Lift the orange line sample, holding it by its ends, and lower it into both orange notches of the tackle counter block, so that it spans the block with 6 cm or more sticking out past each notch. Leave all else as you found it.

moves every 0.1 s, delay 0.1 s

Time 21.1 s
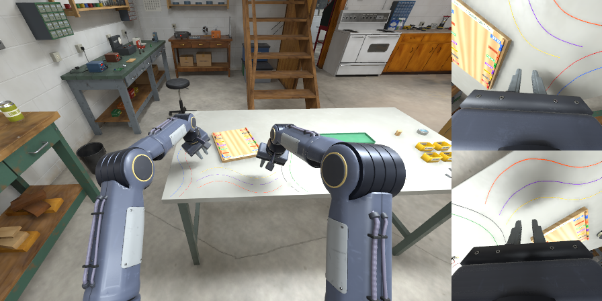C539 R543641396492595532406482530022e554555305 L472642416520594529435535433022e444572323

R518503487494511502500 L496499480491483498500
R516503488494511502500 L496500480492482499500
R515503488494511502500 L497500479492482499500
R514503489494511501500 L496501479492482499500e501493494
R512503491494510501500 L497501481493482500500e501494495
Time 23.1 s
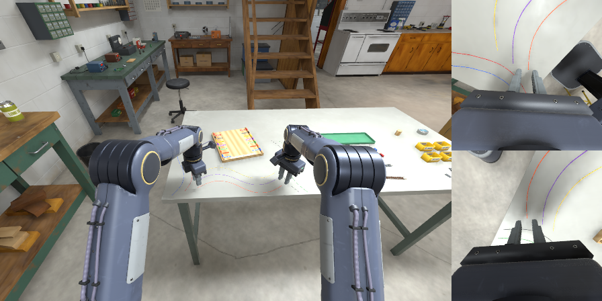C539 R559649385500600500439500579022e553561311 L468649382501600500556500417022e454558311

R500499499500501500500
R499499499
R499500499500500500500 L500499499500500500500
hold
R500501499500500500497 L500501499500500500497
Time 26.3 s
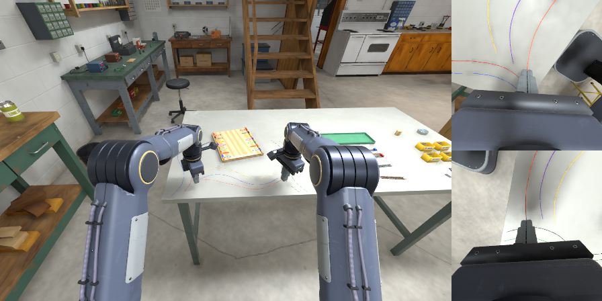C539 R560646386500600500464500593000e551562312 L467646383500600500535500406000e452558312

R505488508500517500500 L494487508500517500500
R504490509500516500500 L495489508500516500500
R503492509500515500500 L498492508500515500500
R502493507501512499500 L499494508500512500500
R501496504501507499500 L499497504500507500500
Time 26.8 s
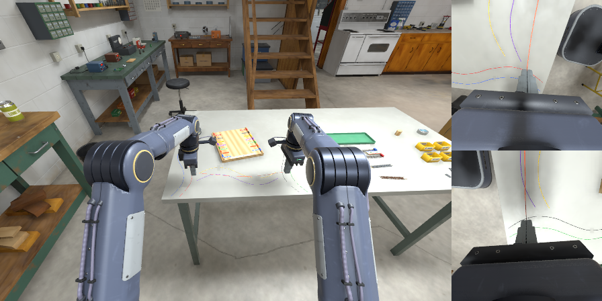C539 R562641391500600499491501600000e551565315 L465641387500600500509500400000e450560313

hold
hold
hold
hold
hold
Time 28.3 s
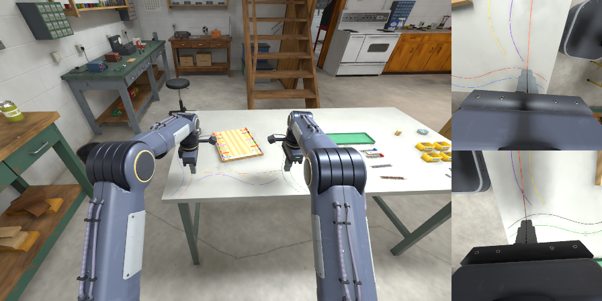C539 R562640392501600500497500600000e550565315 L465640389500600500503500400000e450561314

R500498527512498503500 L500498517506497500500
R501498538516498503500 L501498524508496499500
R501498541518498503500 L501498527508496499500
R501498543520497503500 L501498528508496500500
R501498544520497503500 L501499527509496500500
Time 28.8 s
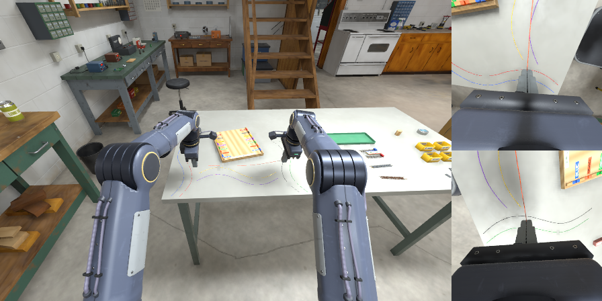C539 R563639411495596527493473596000e554569318 L465639401500599512509512401000e452565318

R500499543520497503500 L501500527509496499500
R500501543520497503500 L501500527509496499500
R500502543520497503500 L502502527509496500500
R500503543520497504500 L503503527509496500500
R500504542520497504500 L502505527509496499500
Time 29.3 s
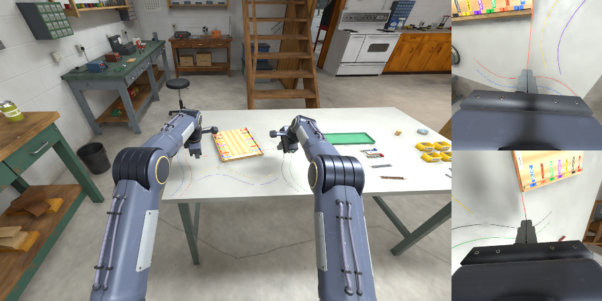C539 R563640431488583555491444583000e558576322 L466640414500597526516525405000e454570322

R499507542520497503500 L502507526509496499500
R499509539519498503500 L502509523508496500500
R499511533518498503500 L502511520507496500500
R500512523514498502500 L501512513506497500500
R500512513510499502500 L501512505505498499500
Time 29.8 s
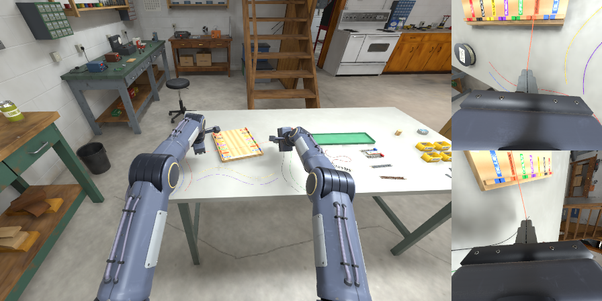C539 R562646452480559578492419559000e564596329 L467646427498592539523539411000e457580327

R499507505506499501500 L501507500
R499503500 L500502499
R500499499501500500500
hold
hold
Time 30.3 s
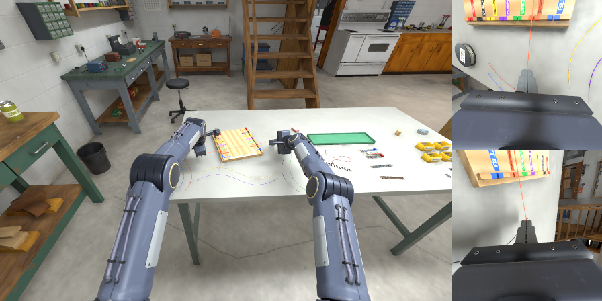C539 R562648454479555581492416554000e566599330 L468648428498591541524541412000e457579327

R499501498 L499502499
R499503498 L499504499
R500505498 L499506499
R500505498 L500506499
R500505498 L500506499
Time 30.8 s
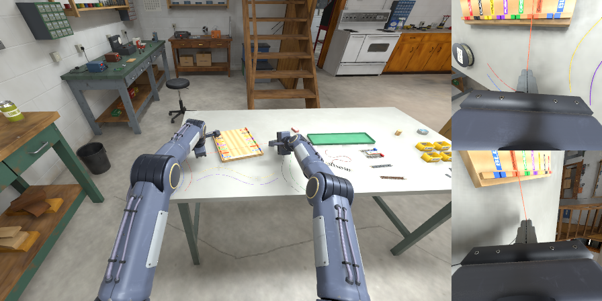C539 R562650454479555581492416554000e566600330 L468650428498591541524540412000e457580327

R499505498 L499505499
L499503499
hold
hold
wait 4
L500498499
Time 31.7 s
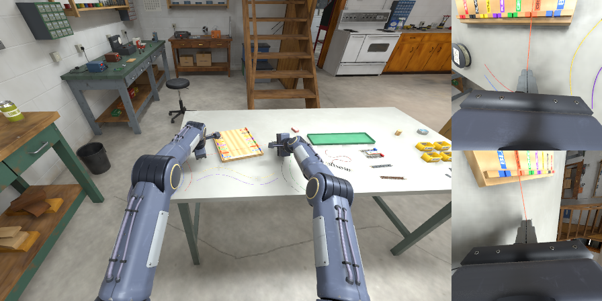C539 R562652454479555581492416554000e566600330 L468652428498591541524540412000e457581328

hold
hold
hold
R498499497 L500501498
R497499497500500500516 L501502499500500500522
L501502499
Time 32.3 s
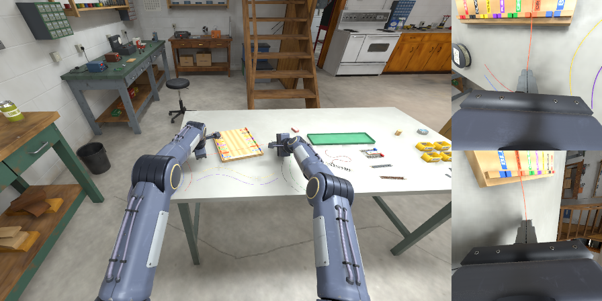C539 R562652453479555581492416554000e566599330 L468652428498591541524540412000e457581328

hold
hold
hold
hold
R501498498 L499498499
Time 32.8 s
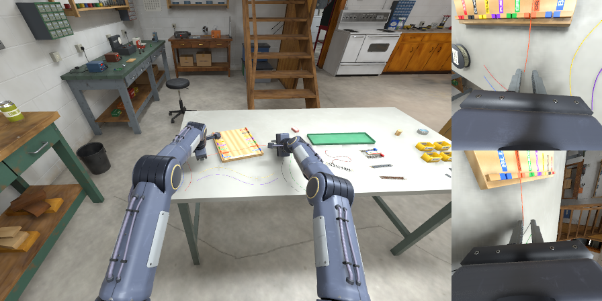C539 R561652453479555581492416554016e566599330 L468653428498591541524540412022e457581328

R504495494 L497493498
R507493490 L495489497
R505493492 L496491497
hold
hold
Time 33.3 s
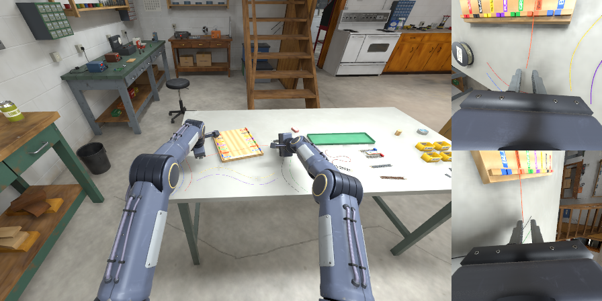C539 R564649451479555581492416554016e569595328 L467650428498591541524541412022e457580327

hold
R505499497 L498495496
R510498495 L497491492
R515495492 L496486489
R515492489501500500540 L495483488500500500538
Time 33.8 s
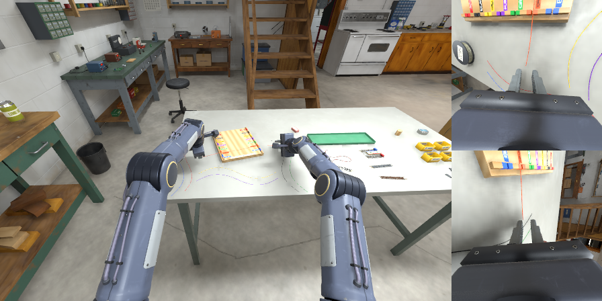C539 R567649450479555581492416554016e571594327 L466647425498591541524540412022e456576325

R518485481500500500540 L492476485e491480488
R520477472500500500540 L490469481e489475484
R516469469500500500540 L489466481e490476483
R511469471500500500540 L489469483e492481485
R505471476500500500533 L490475487e493487488
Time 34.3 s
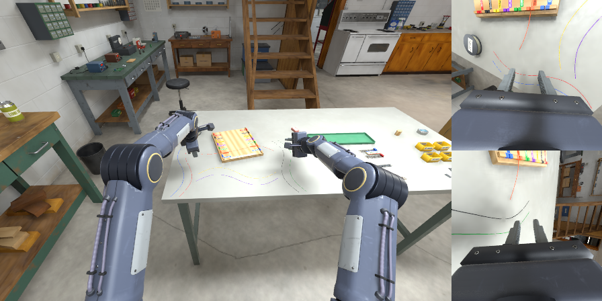C539 R575637438479554582492416554042e581578316 L461632417498591542524541412060e451563317

R503476481 L492480490e495491491
R501485490 L496488494e498496496
Le499499500
hold
hold
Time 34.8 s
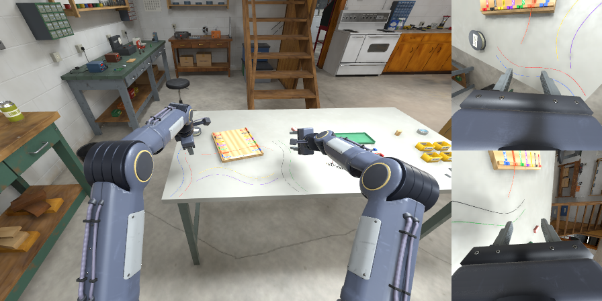C539 R577631433480554582492416554060e582571311 L459627415498591541524540412060e449560314

hold
hold
hold
hold
hold
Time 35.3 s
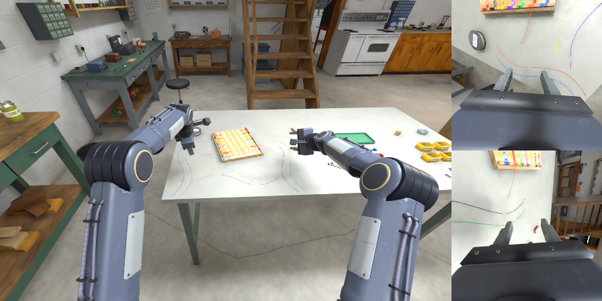C539 R577631433480554582492416554060e582571311 L459627415498591541524540412060e449560314

hold
hold
hold
hold
hold
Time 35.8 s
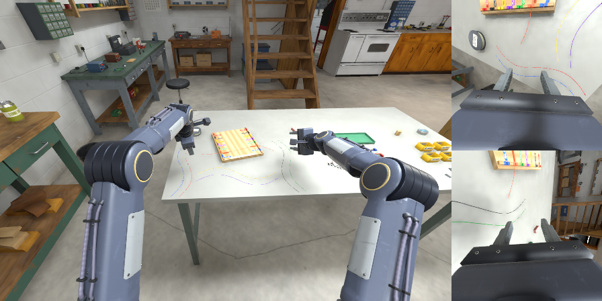C539 R577631433480554582492416554060e582571311 L459627415498591541524540412060e449560314

done
